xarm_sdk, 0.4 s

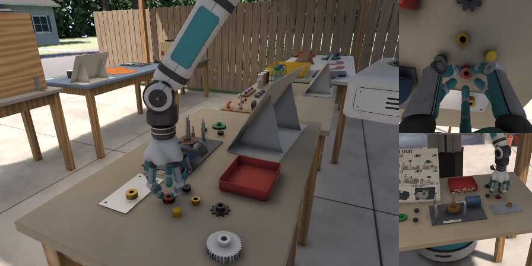R 512 372 39, 0 0 -100, 50 87 0, 39, tips 0 -27 146, 26 -8 146, 16 22 147, -16 22 147, -26 -9 147. Camera 44 775 438, 61 -70 -37, -76 -65 -3
arm.set_servo_cartesian([512.5, 372.4, 39.1, 179.9, -0.2, 150.0])
arm.set_gripper_position(208)
arm.move_thumb(0.0, -27.3, 146.4)
arm.move_index(25.8, -8.2, 146.5)
arm.move_middle(16.0, 22.1, 146.7)
arm.move_ring(-16.1, 22.3, 146.8)
arm.move_little(-25.5, -8.8, 146.6)

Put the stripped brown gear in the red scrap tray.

arm.set_servo_cartesian([547.7, 317.4, 89.9, 179.8, -0.2, 151.3])
arm.set_gripper_position(207)
arm.move_thumb(0.0, -27.2, 146.3)
arm.move_index(25.7, -8.1, 146.5)
arm.move_middle(15.9, 22.1, 146.6)
arm.move_ring(-16.1, 22.9, 146.2)
arm.move_little(-25.2, -8.8, 146.6)
